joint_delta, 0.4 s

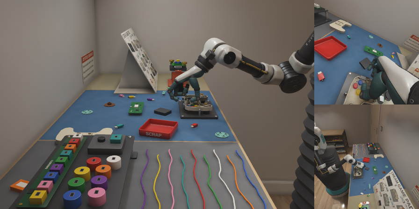R joints 5 30 114 22 -76 35, 476 -343 42, 7 20 -98, 94 -33 0, 26, tips 16 18 109, 16 74 109, 7 44 72, -9 40 64, -21 40 58. Torso joints 337. Base. Camera 738 661 372, -15 -94 -31, -99 16 0

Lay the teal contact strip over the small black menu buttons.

R547555431450443674506t501497498i499505500m500500501r500500502l500499501 B500500500
